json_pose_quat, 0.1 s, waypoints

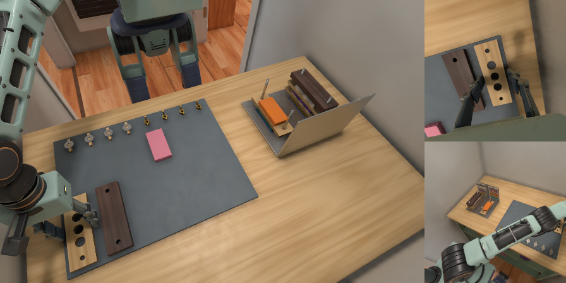R 636 -380 33, 9 0 -100, -1 -100 0, 64. Base. Camera 862 -169 605, -47 26 -84, 41 91 5
{"arm": {"position": [0.636, -0.380, 0.033], "rotation": [0.000, -0.999, 0.005, -0.046], "gripper": 0.064}, "base": [0.000, 0.000, 0.000]}

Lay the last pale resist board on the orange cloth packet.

{"arm": {"rotation": [-0.003, -0.999, 0.005, -0.044], "gripper": 0.044}, "base": [0.001, 0.001, 0.000]}
